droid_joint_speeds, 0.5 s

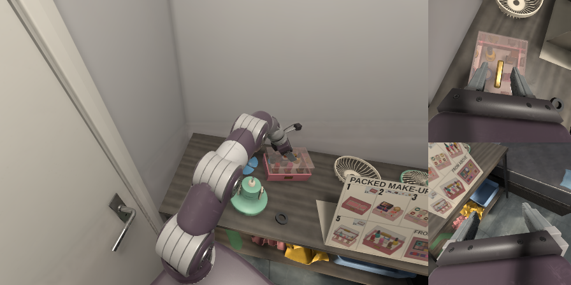R joints 93 -16 36 138 88 47 29, 212 -425 262, 71 -27 -65, -35 -94 0, 94. L joints 9 55 20 54 53 40 84, 673 168 132, 42 -45 -79, -75 -67 -1, 51. Torso joints 731. Base. Head 42 46. Camera 2 53 808, 52 46 -72, 66 -75 0

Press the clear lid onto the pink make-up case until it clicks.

[0.00, 0.00, 0.00, 0.00, 0.00, 0.00, 0.00, 0.00, 0.00, -0.38, 0.02, 0.28, -0.08, 0.05, 0.10, 0.36, 0.000, 0.000, 0.000, 0.000, 0.00, 0.00]
